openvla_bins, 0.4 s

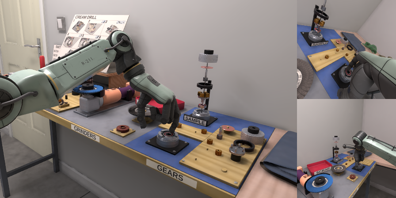R 28 81 694, -3 95 30, 96 12 -27, 46, tips 19 12 147, 19 101 148, 8 52 89, -13 49 80. Base. Camera 324, 5 -95 -30

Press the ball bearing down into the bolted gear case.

121 133 127 128 128 127 101 128 128 128 128 128 129 128 128 128 128 128 128 128 128 128
